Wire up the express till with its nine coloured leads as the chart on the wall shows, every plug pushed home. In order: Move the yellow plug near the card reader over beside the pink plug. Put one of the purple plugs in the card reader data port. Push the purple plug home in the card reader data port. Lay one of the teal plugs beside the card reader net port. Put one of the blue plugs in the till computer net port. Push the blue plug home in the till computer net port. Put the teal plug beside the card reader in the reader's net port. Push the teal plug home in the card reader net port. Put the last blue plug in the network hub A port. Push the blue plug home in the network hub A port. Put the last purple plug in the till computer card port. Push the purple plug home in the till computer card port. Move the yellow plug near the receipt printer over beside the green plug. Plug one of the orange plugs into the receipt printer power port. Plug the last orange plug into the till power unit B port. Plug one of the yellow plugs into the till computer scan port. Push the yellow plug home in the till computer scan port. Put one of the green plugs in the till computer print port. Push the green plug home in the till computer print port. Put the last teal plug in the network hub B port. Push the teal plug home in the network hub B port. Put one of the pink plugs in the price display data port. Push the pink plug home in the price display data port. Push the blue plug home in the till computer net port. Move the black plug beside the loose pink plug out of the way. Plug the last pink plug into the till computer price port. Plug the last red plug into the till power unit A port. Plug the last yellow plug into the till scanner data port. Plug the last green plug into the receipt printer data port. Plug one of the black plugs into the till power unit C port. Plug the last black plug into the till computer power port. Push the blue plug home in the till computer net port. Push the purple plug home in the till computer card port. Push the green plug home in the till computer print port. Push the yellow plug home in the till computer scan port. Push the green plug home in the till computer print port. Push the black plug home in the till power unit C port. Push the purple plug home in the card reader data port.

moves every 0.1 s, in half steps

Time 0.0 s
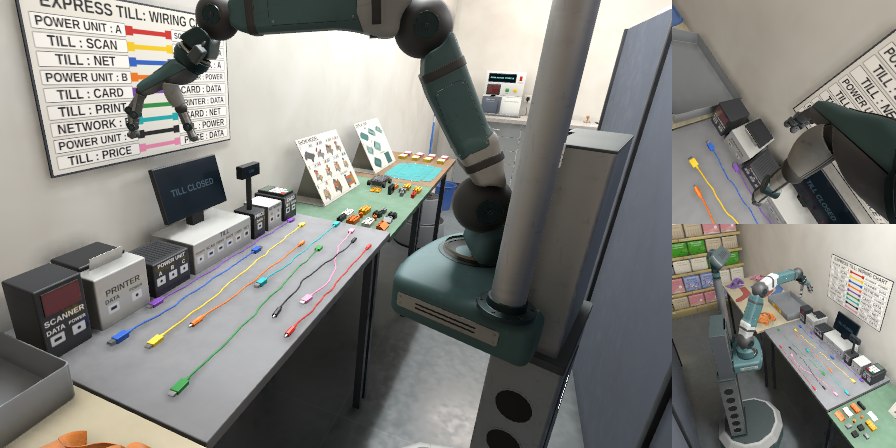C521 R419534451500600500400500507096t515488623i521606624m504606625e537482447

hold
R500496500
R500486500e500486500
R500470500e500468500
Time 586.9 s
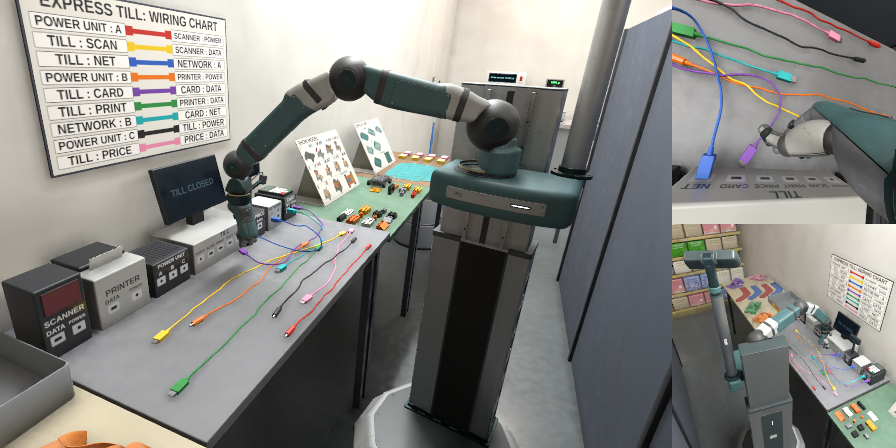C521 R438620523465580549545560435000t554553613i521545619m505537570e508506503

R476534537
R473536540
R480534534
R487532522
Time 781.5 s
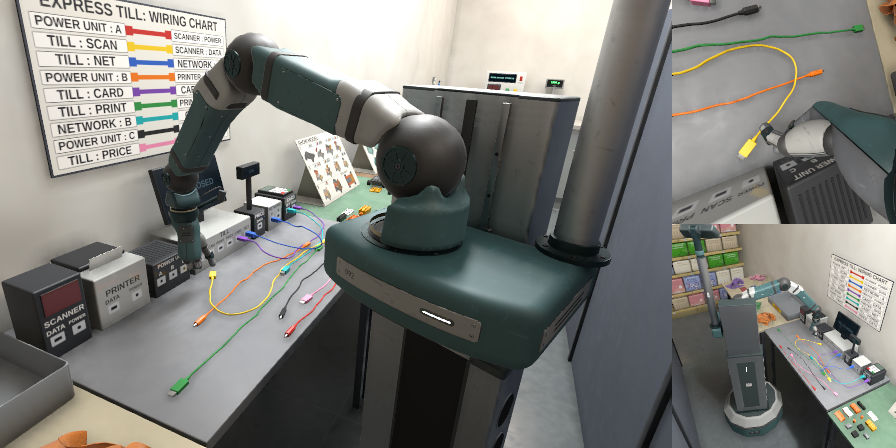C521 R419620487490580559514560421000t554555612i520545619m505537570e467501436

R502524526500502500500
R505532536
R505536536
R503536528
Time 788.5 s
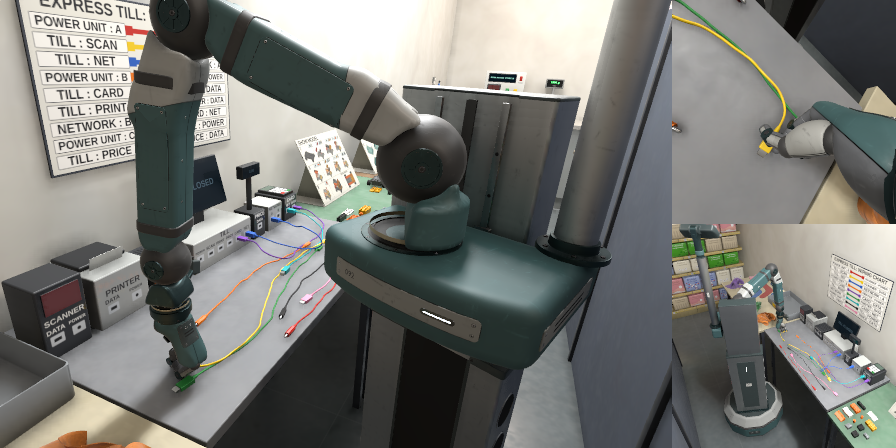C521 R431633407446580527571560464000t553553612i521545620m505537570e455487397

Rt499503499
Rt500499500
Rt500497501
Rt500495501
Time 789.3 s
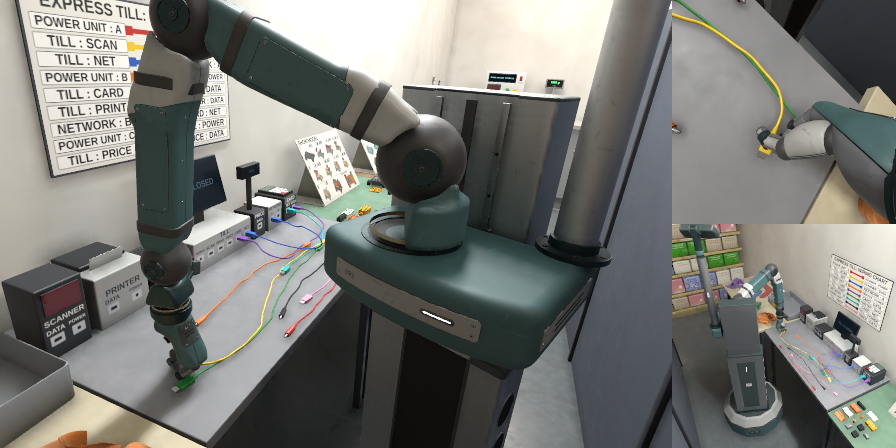C521 R431633407446580527571560464000t554548613i521545619m505537570e455488397

R500484500t498510496
R500468502
R501454506t499503499
R505448511t499502499
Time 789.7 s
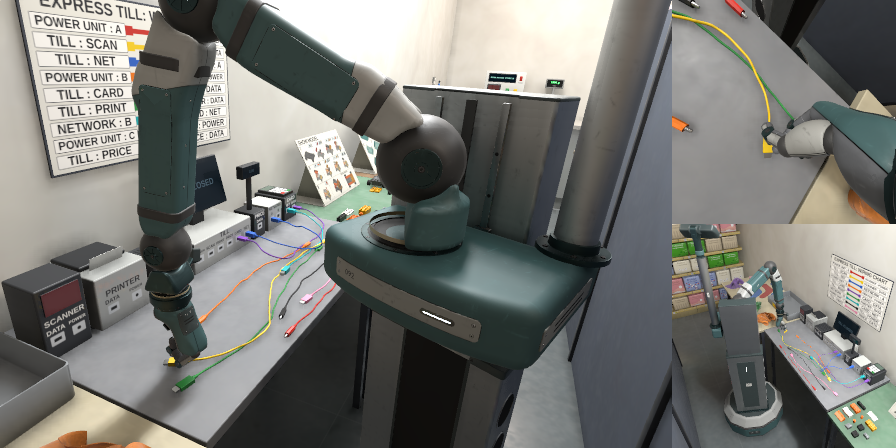C521 R432626407446580527571560464000t552556610i521545620m505537570e458482397

R509442518t498501500
R510438522t496501500
R509444520
R506458517t497500501
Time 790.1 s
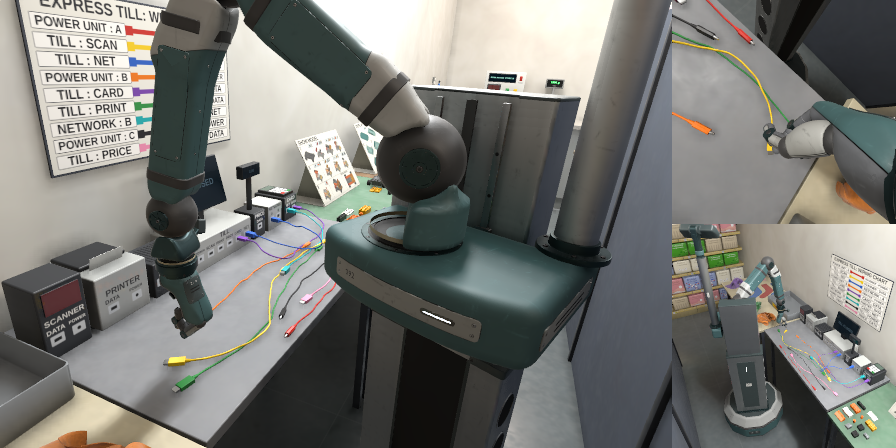C521 R434614412446580527571560464000t549557610i521545620m505537570e466471398

R502480508t499500501
R500494502
hold
Rt499500500
Rt499501500
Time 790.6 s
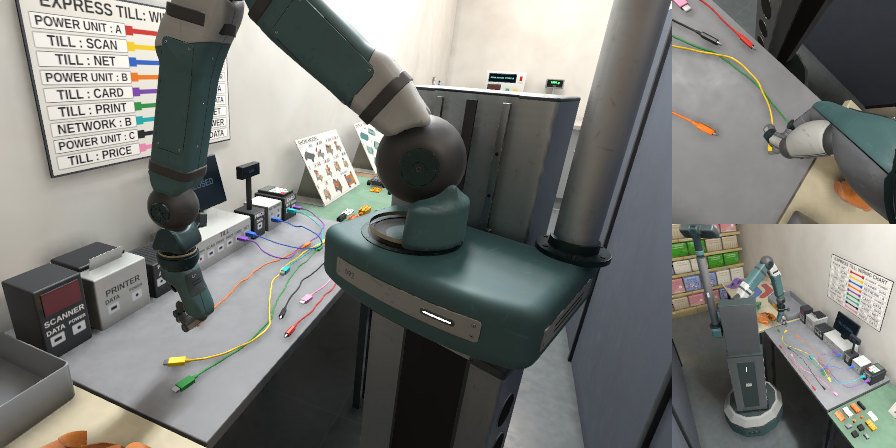C521 R434612412446580528571560464000t548557611i521545620m505537570e468469399

Rt498496503i501509504
Rt495476512i501528509m500502501
Rt485452515i499546507m501504502
Rt473438509i495550500m501506503
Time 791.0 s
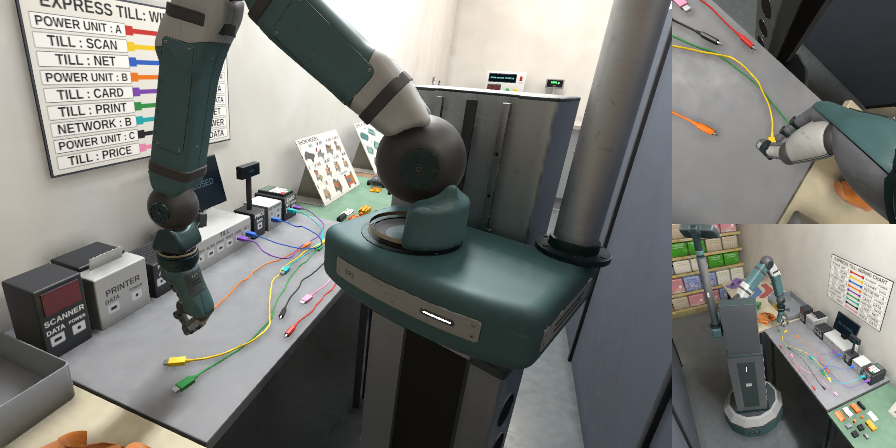C521 R434612412446580528571560464002t543538622i522570628m506538571e468469399

Rt474450501i494536496m501505503
Rt481471497i495518496
Rt491488497i497506498
hold
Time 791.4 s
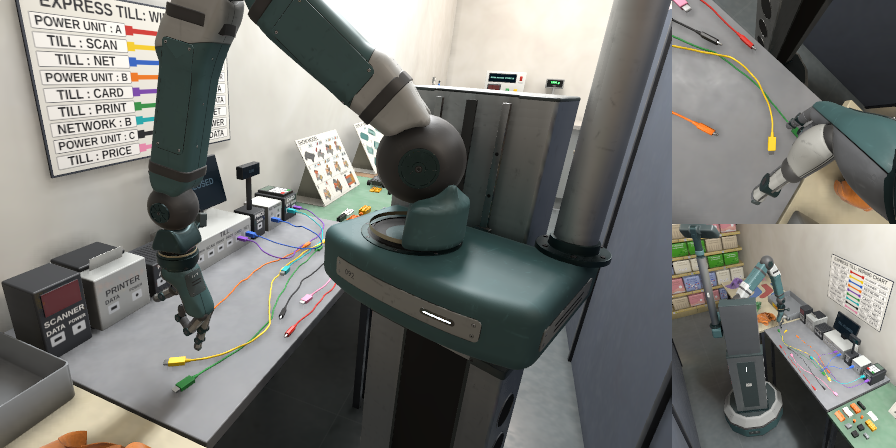C521 R434612412446580528571560464071t516488623i516605624m507543574e468469399

R499500502500502500500t499506501i499495502
R500502508501518504500t500512501i500487501
R500504518502538508500t500513501
R499506529501560512500t500511498i500488496
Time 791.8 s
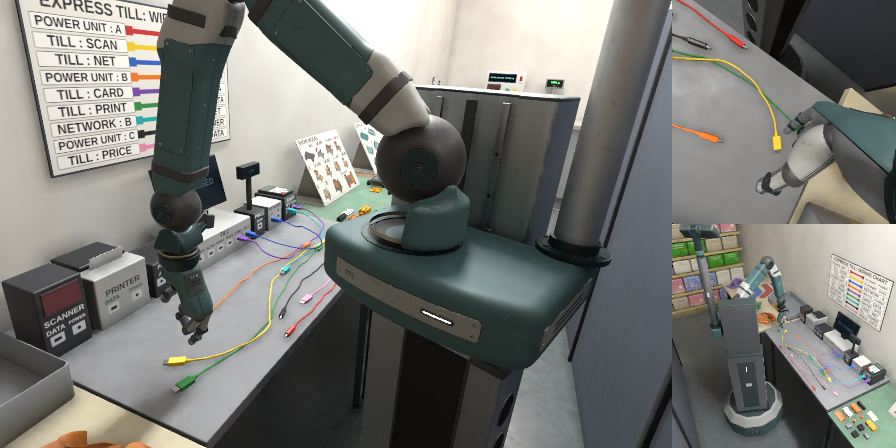C521 R434612415448578535564562455055t516498625i515593626m507543574e468470400

R499506535500576515500t500510493i500489488
R498504533496586517500t500512485i501487483
R496502532495588520500t500511484i501490486
R495502528493588522500t501511488i501490493
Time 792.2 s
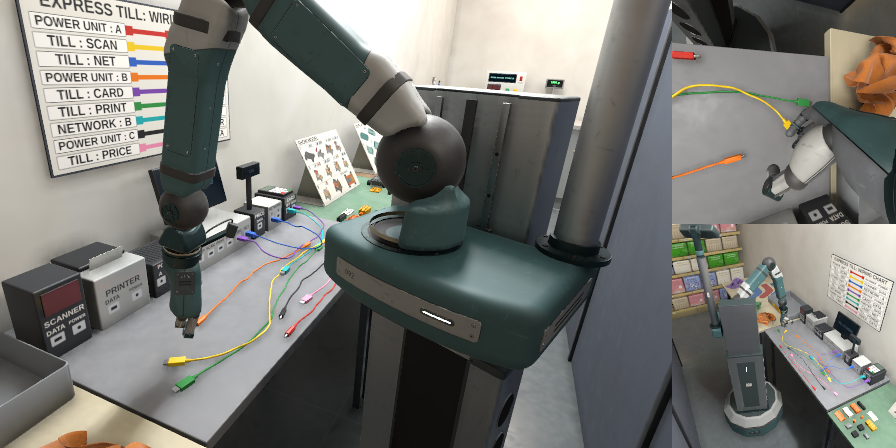C521 R434613424472573562511566426031t516514610i516577608m507543574e468471403

R496500526491588523500t501512494i501490498
R496498524487588522500i501489500
R494498526485588524500t501510500i501495500
R494498526484586525500t500503500i500500499
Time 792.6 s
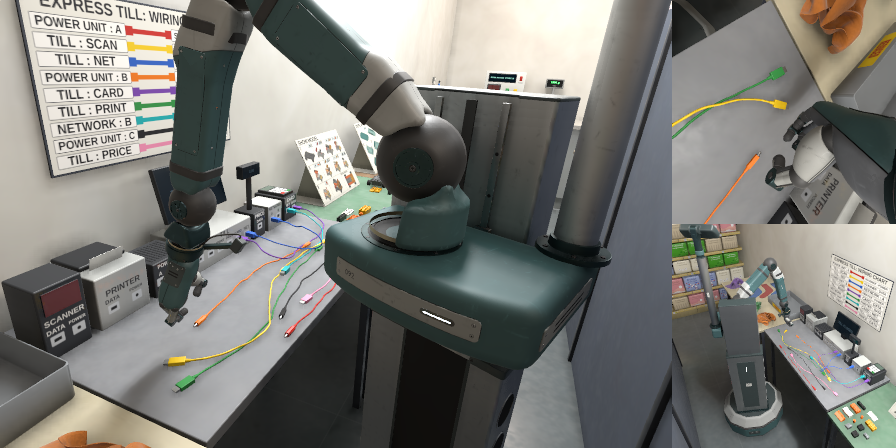C521 R434613429501577564451556433014t517526607i517567608m507543574e469471407

R497498528482584527500t500503499i501493497m500500499
R497498530482584527500t500499500i500498500m499500500
R500498531480584528500t500501500
R500500531479582530500t501507497i501494498m500500499
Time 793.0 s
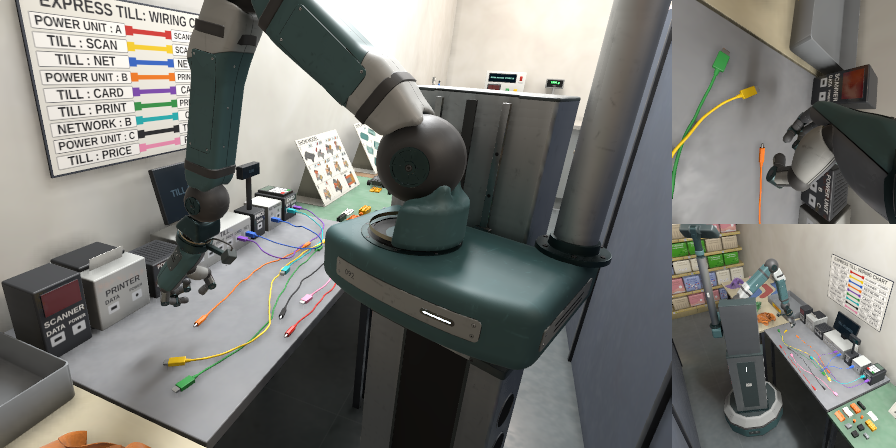C521 R434613435519588544411534471012t517527606i518564607m506543574e471471412

R500502533479580530500t502517492i503485492m500500497
R503512538479576530500t501500500i500501500m500500501
R504522542479572530500t500495503i499507503
R504534549481566530500m500500502
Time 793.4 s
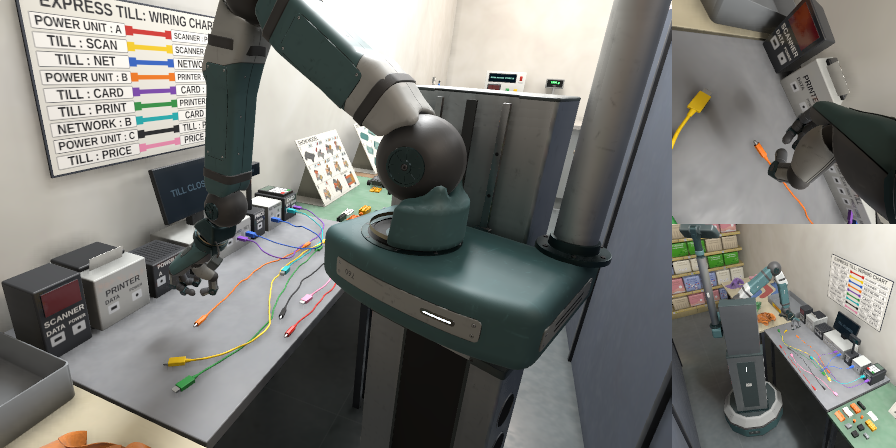C521 R435616441517596521402514515004t518533604i518561606m506543574e471474419

R506540550483560529500
R506536542485550524500
R504528532488536519500
R502516518494518510500
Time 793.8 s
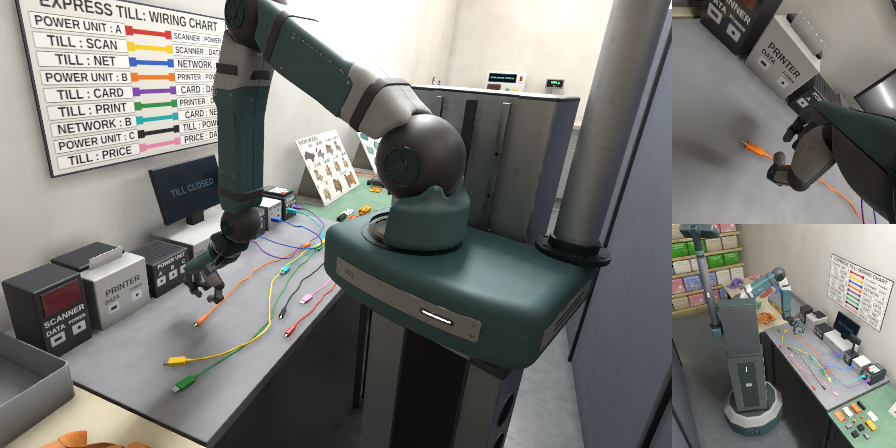C521 R435624450504600505414501551010t518529607i518565608m506543574e470483428

R503506505499506504500
R502500501
hold
R500500500502498500500
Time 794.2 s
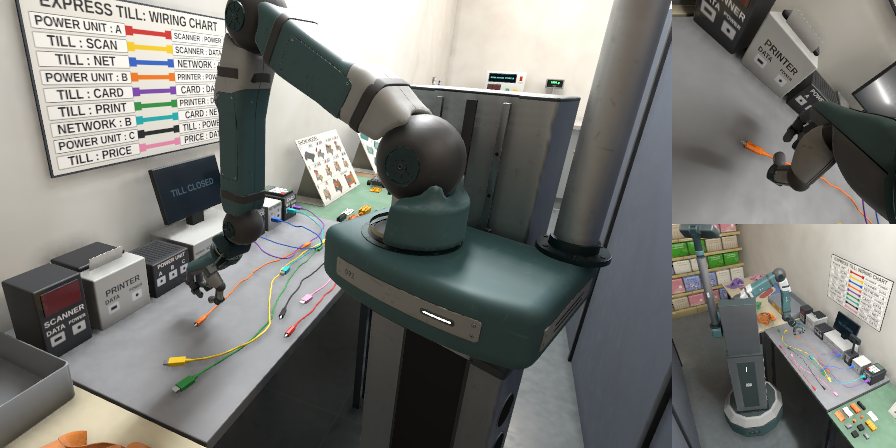C521 R435624450503600505415500552010t518529607i518565608m506543574e470484429

R496512491507488496500
R494524483513476493500
R493530479515472492500
R493532479515472494500
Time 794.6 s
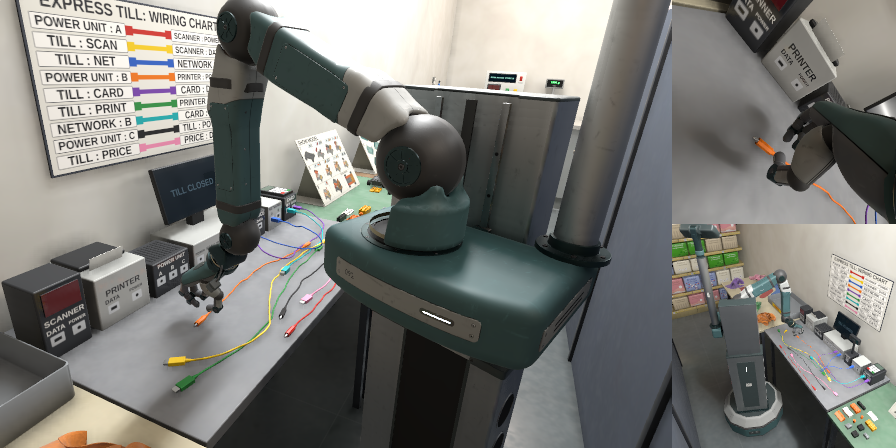C521 R434629447506599515407500537010t518529607i518565608m506543574e467488428

R496532484511480495500
R498528490
R497522497502498500500
R500518498
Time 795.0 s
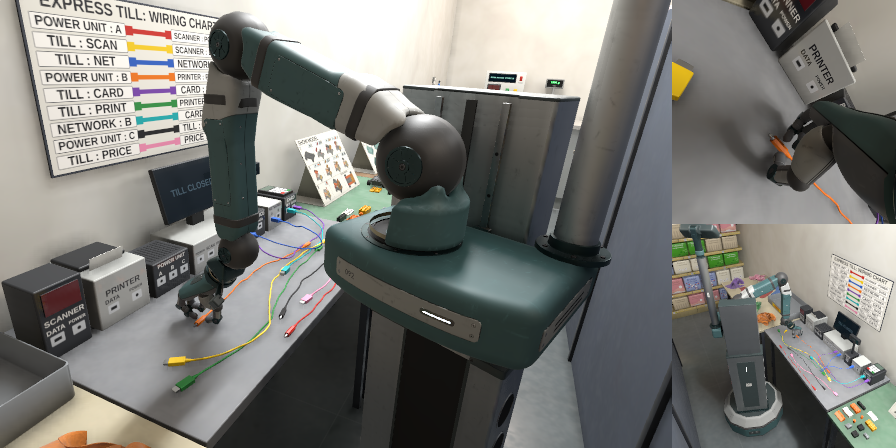C521 R434635446506598519405500531010t518529607i518565608m506543574e463494428

R500510498500500500500
hold
R500502500
hold
Rt500505500i500496501
hold
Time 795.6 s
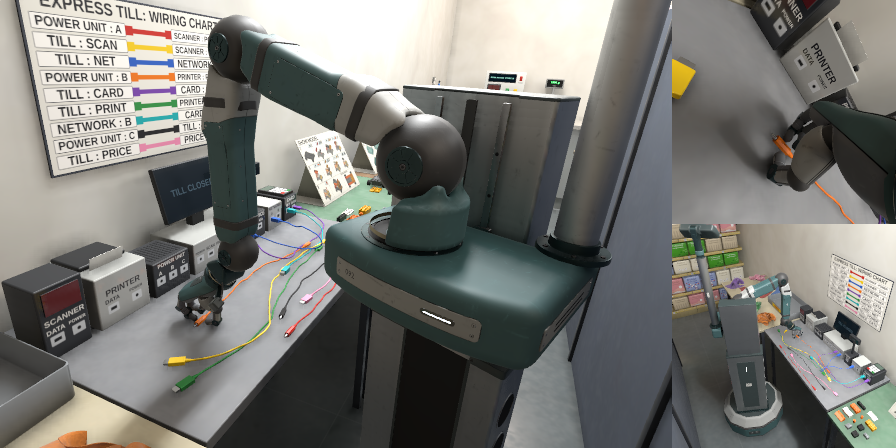C521 R434636446506598519405500531010t518529607i518564607m506543574e463495428

Ri500496501
Ri501495501
Rt500501500
Rt500501499i501495500
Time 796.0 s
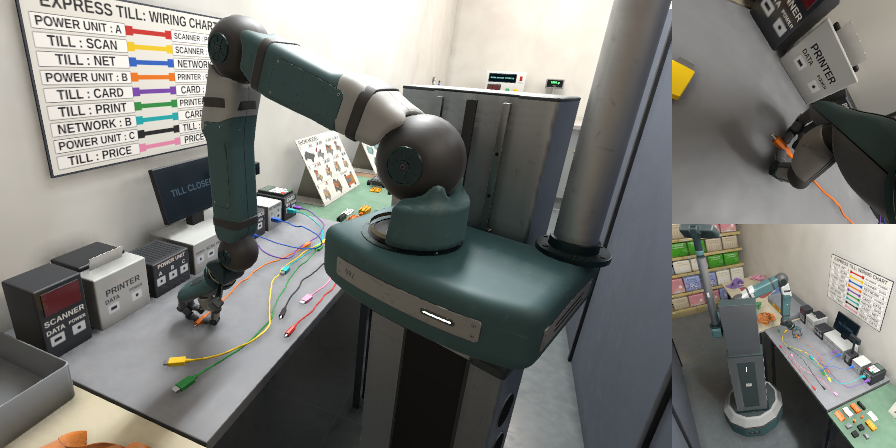C521 R433636446506598519405500531002t518534607i519559608m506543574e463495428

Rt500500499i499500500
Ri500499499
Rt500503498i500497498m500500498
Rt501504498i501495498m500500497
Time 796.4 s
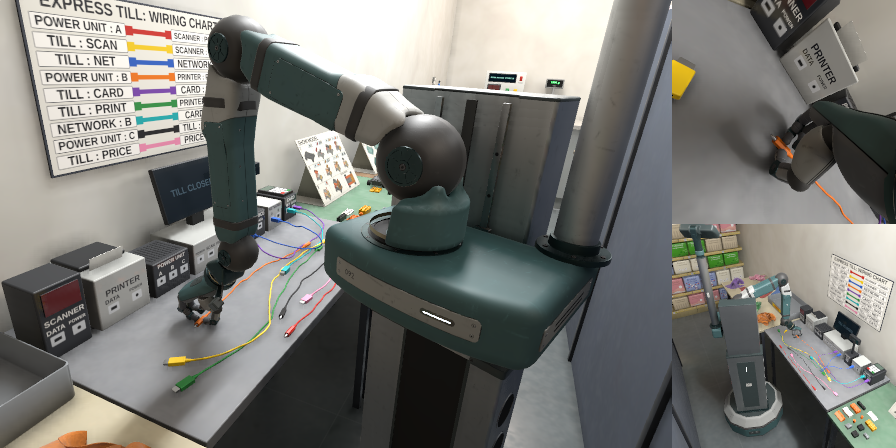C521 R433636446506598519405500531002t518534606i519558607m506543574e463495428

Rm500500497
Rt501505499i501495499m500500497
Rm500500497
Rt500505498m500500497
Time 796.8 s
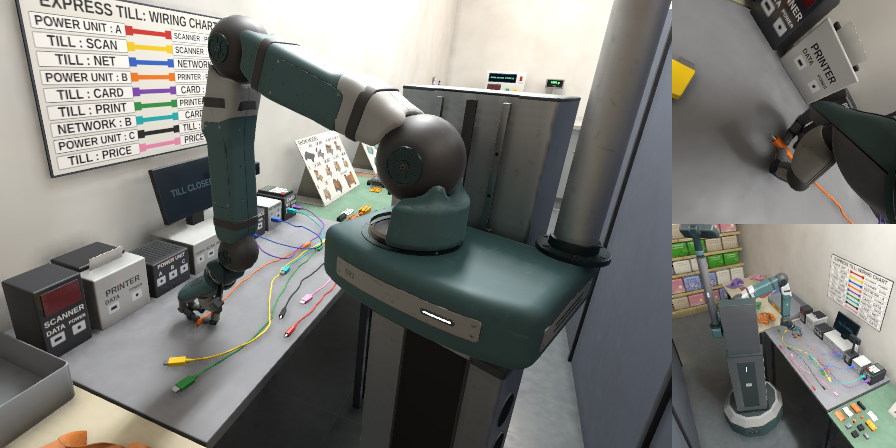C521 R433636446506598519405500531000t518535606i519557607m506543570e463495428

Ri501495498m500500497
Rm500500497
hold
Rm500500497
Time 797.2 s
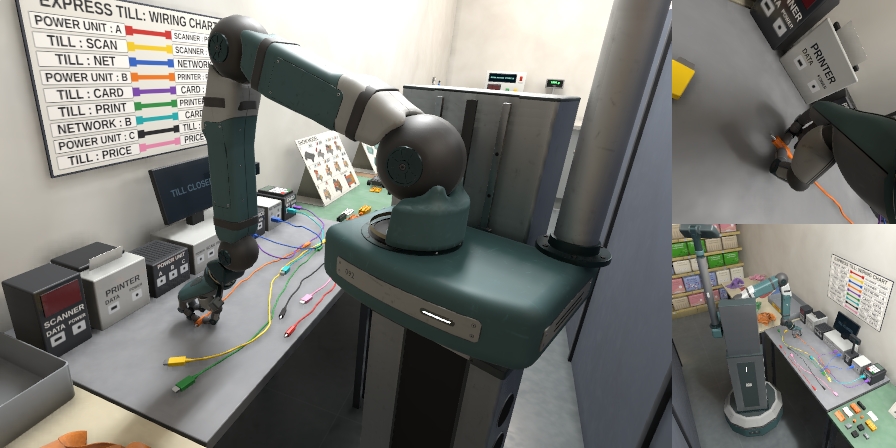C521 R434636446506598519405500531000t518535606i519557607m506543565e463495428

hold
hold
R500502498m500501499
R491502488496500501500
R482502476494502501500
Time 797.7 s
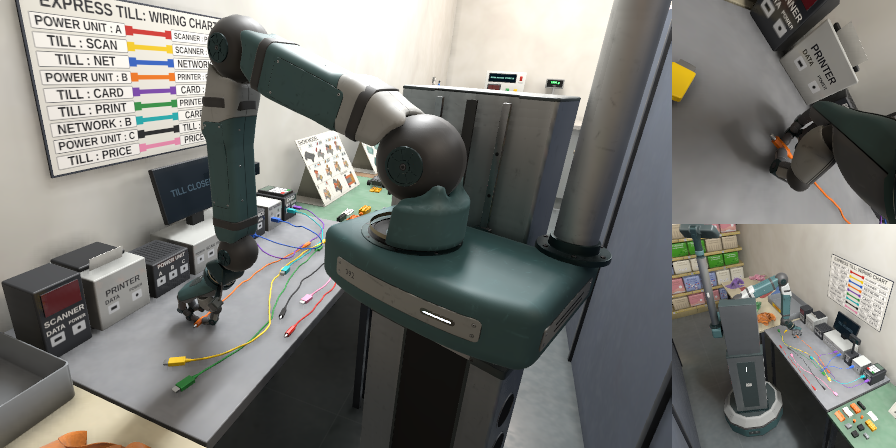C521 R433636445506598518405500531000t518535606i519556607m506544564e463495427

R478502468492502502500m500501499
R475502465490502502500
R475502465490504502500
R475500465491504504500
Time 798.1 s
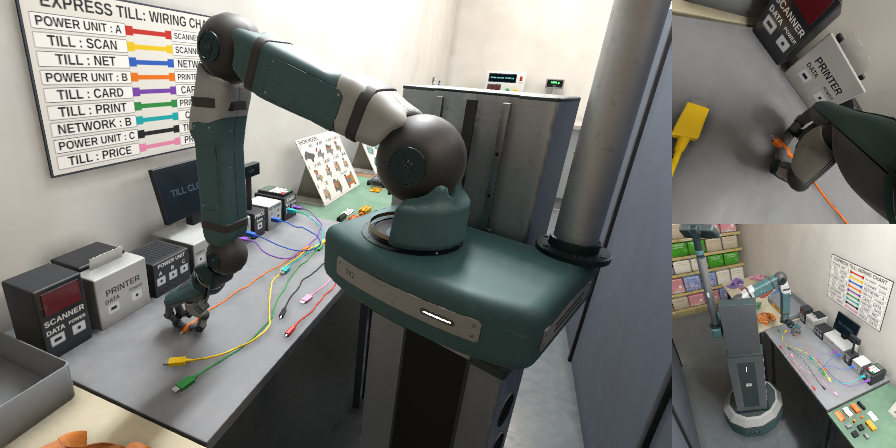C521 R428636439504599512405500532001t518535606i519556607m506545563e460495423

R475500465491504504500
R474502463488506503500t500504499
R476502463488506503500t500502500i500497499
R477500465489508505500t500501500i500498499m500500502
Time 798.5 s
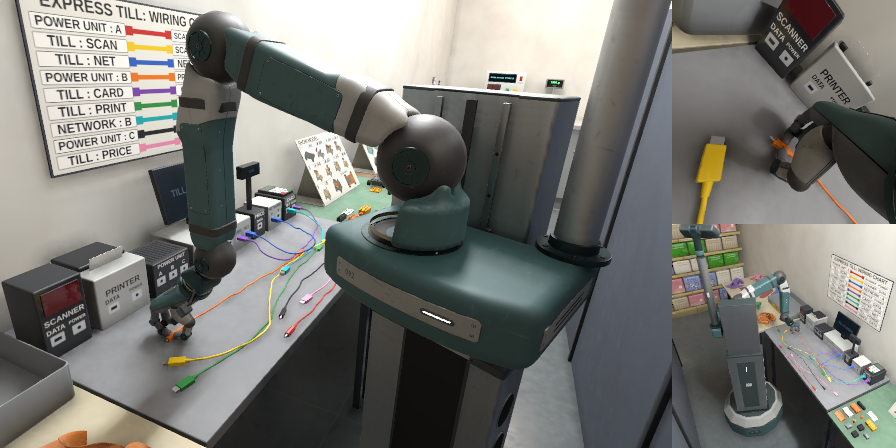C521 R422636430502600504407500536001t517534606i519556608m506545563e457495418

R477500465489508505500t501502499i500497499
R478502462487510505500i500498499m500500503
R480502462487510507500
R480502462487510507500m500499502
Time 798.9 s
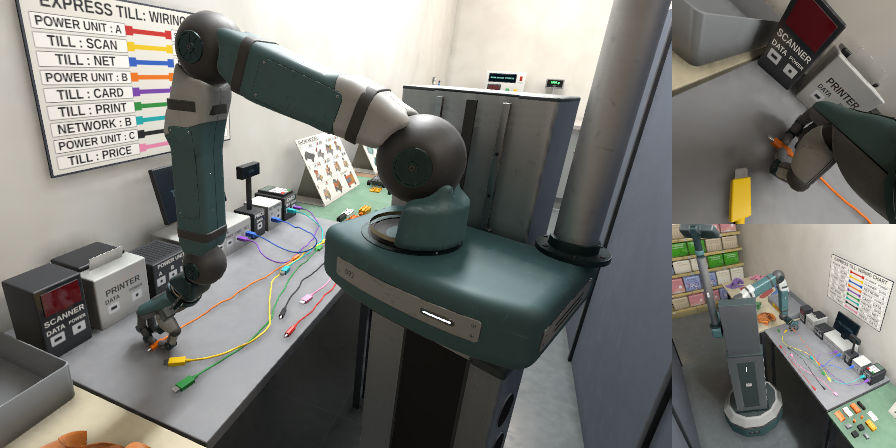C521 R418636423498600495409500542002t518534606i519557608m506545565e455496413

R480502462485512508500i500497498
R483502463485514508500t500503499i501496498m500499500
R483502463485514508500m500501498
R484500463484514510500t500502500i500498499m500501499
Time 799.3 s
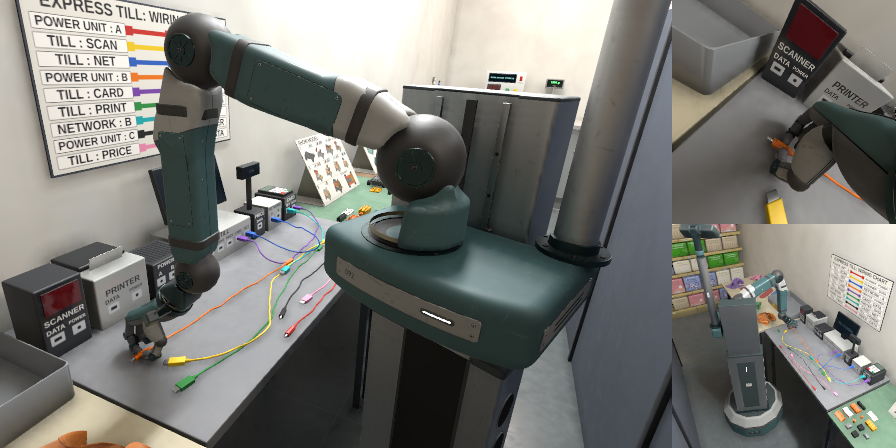C521 R413636414490598484414500551001t518534606i519556607m506544566e453497409

R484500461483514513500
R486502460483516513500m500500501
R486502460481516515500m500499502
R486502462480518517500t501502499i501497499
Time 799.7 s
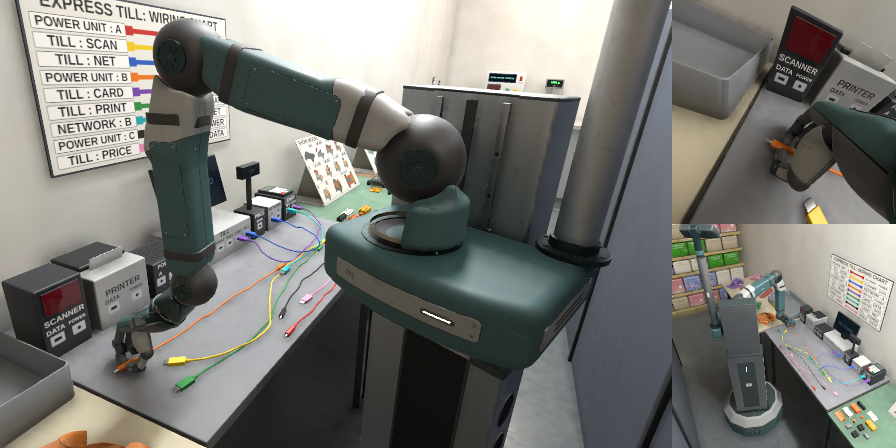C521 R410636407480595475420499560002t518534606i519557607m506545565e451500404

R486504462478518520500t501503498i501496498m501500500
R488504462476518520500t501504498m500501498
R489502464474518521500i500495498
R490502468476516520500t500504499m500501498
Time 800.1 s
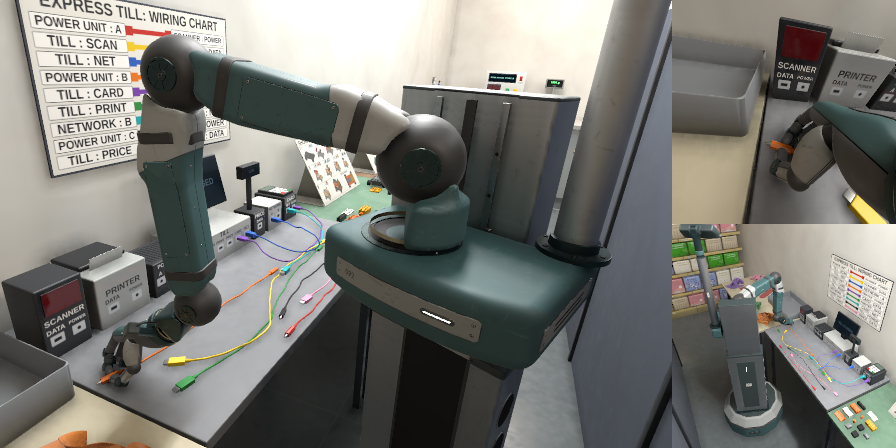C521 R407636398463585463429499570001t518535606i519556607m507544565e448505399

R493502481487508514500i501495498m500500498
R498502492495502505500t500505498
R500502498m500500499
R500502500500500500500
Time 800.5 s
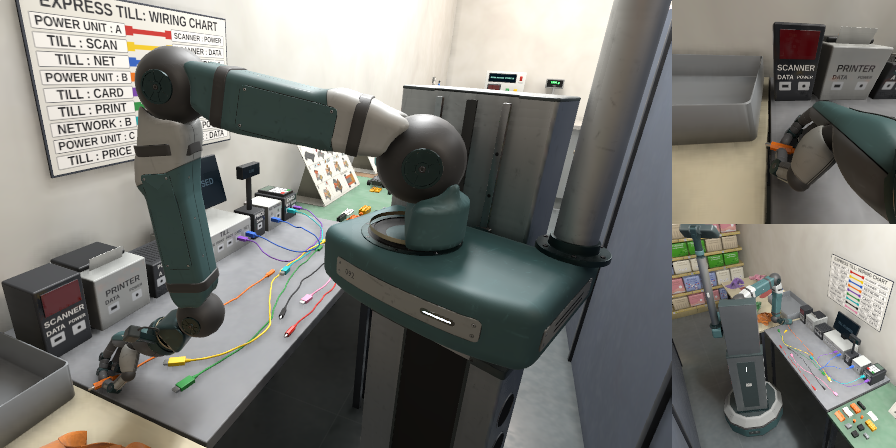C521 R405636395454579459433500574001t518535606i519556607m507545563e447508398

hold
Rt501508497i501493496m500500501
Rt502517491i503485490m500500502
R498500500t504526482i506477481
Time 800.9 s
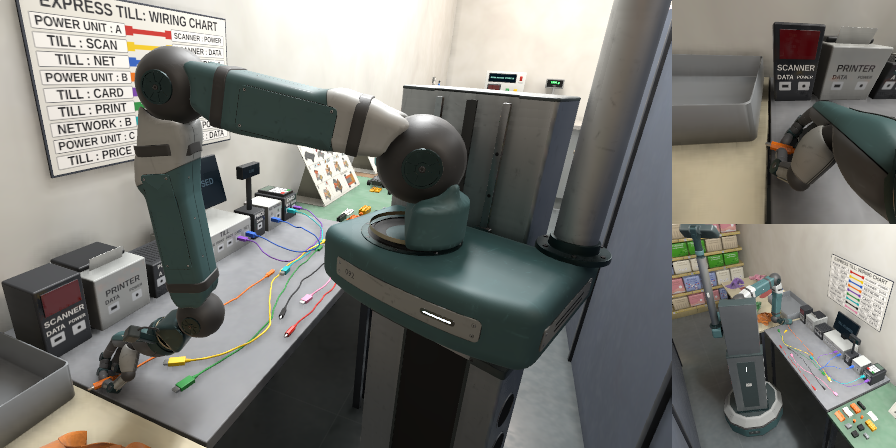C521 R405636395454579459433500574001t518535606i519556607m507545564e447508398

R498490500t504528480i506475479m499500500
R500478500t504527481i506475480m500500499
R502472500t503524484i505477482m500500497
R500474500t503520487i505480485
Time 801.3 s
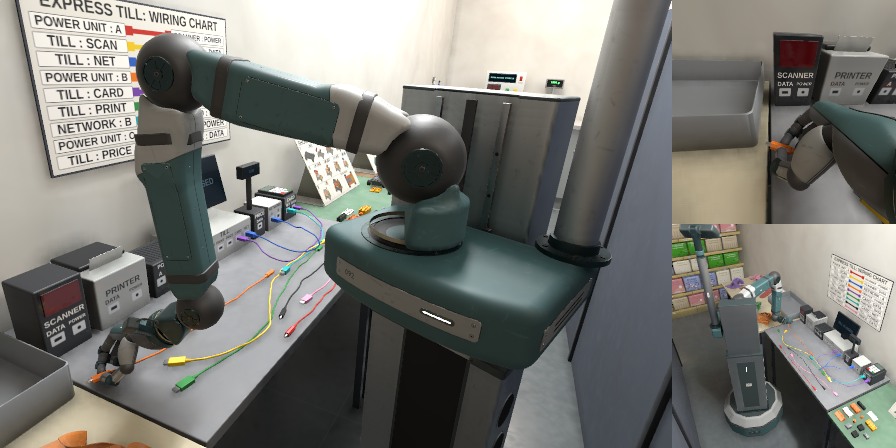C521 R405632395454579459433500574000t518536607i519556608m506545563e448504397

R500484500t502517490i504483488m500501497
R500494500t501514492i503486490m500501499
hold
hold
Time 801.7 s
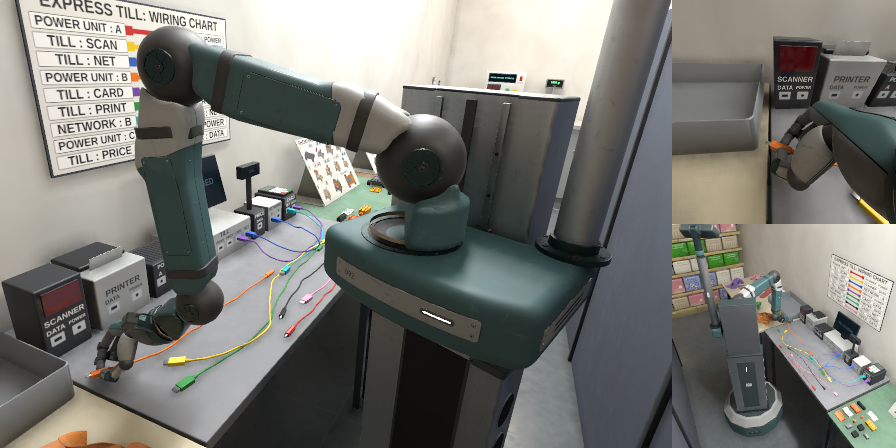C521 R405630395454579459433500574001t518535607i519556608m506546561e449502397

R500488508489510497500
R498474517477522491500m500499501
R496460524468532487500
R497452528461540485500
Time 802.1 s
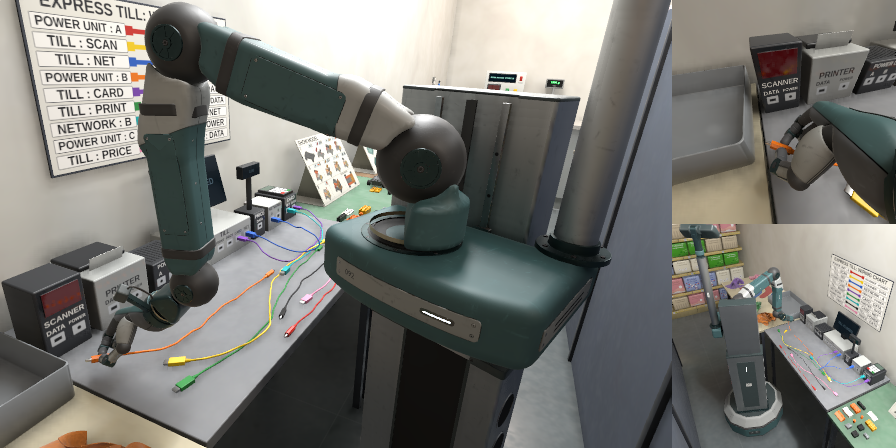C521 R405623398451574453448519583000t518535607i519556608m506545562e452495399

R498446532458546482500
R496446532460548481500t501515491i503485489
R498446532462548481500t502518489i504482487
R498446532465550482500t503521486i505480484
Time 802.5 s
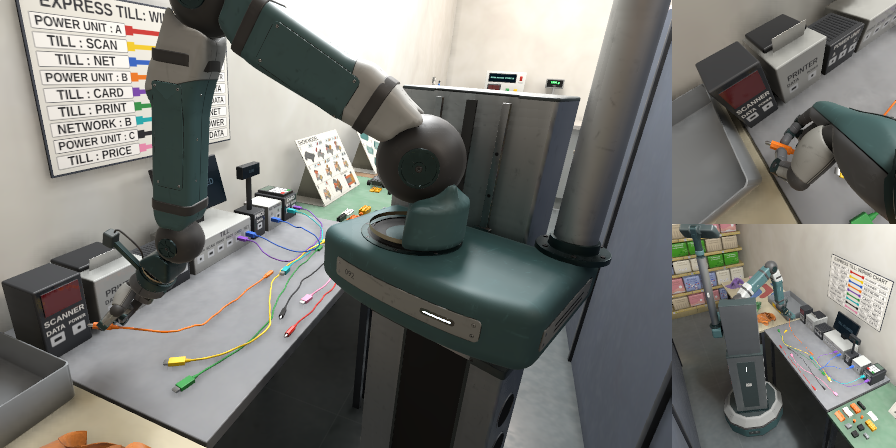C521 R404611405443566451484549585000t518535607i519556608m506545562e460480400

R497448530467548484500t503524484i505478481
R499454529471546484500t503526481i506476479
R503466536478540487500t504528479i507474476
R508478549485532489500
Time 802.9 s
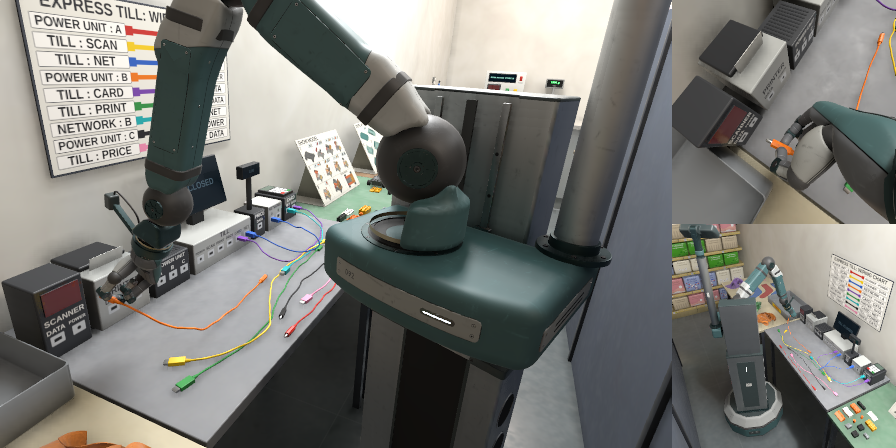C521 R404603412435563458516565574000t518536606i519556608m506545562e467471401

R513492561494522491500t504526481i507475478
R517504568498514492500t503523484i506477481m500501499
R521512575502510493500t502519487i505480484m500501498
R520520581503508495500t501516491i504483488
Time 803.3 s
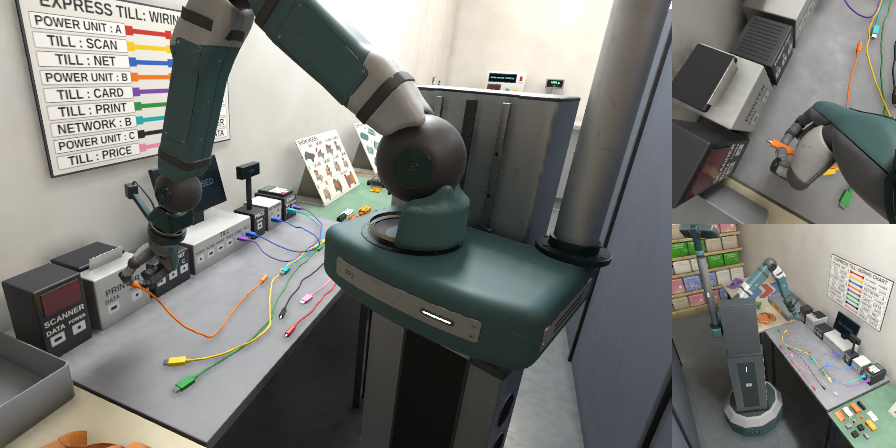C521 R408604427434566465527565571000t518536606i519556608m506546561e470470408

R512532581503508497500t501513493i503486490
R502542576501508498500m500500501
R493552570501506496500t501514492i503484489
R486558561501506498500t502518489i504482486m500499502
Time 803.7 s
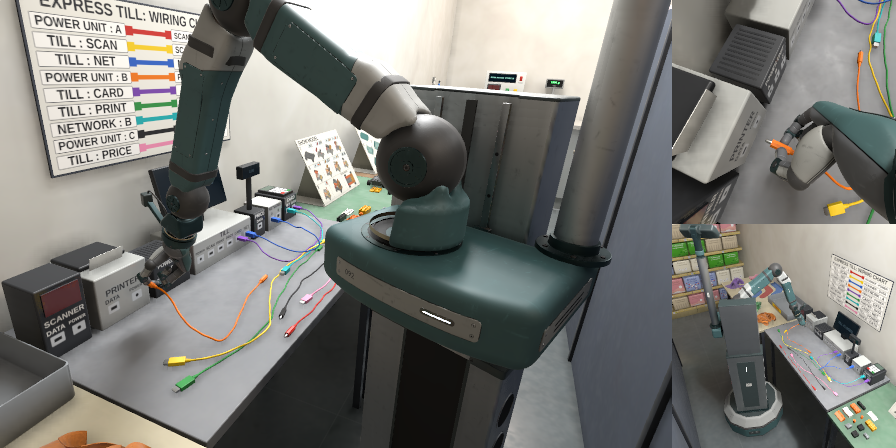C521 R407614442434569469532563571000t518536607i519556608m506546561e467479418

R484560549t502520487i504480484
R482558535500502500500t503523484i505478481
R481548523500502500500t503525482i506476479
R484538512t504528479i507474476
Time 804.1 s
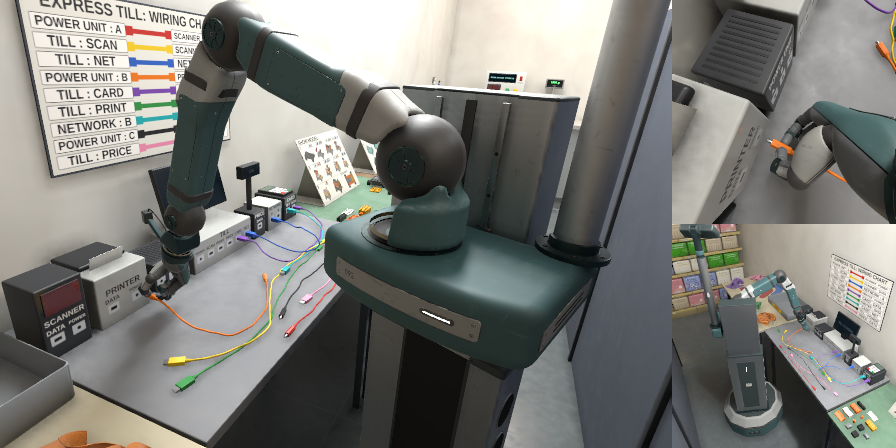C521 R403624449434569470534563570000t518536606i519556608m506545562e462491423

R491522506t504526481i507475477
Rt503523485i506477481m500501499
Rt502519488i505480484m500501498
Rt501515491i504483488
